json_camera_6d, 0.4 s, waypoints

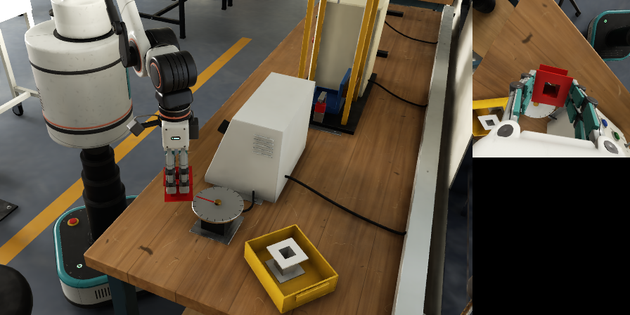R -131 39 994, -5 80 60, -12 -60 79, 63. Camera 1619, 4 -80 -60
{"arm": {"position": [-0.131, 0.039, 0.994], "rotation": [-0.992, 0.033, -0.122, -0.118, -0.598, 0.793], "gripper": 0.063}}

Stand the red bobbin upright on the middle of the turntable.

{"arm": {"position": [-0.056, 0.049, 0.989], "rotation": [-0.950, -0.216, 0.227, 0.311, -0.556, 0.771], "gripper": 0.060}}
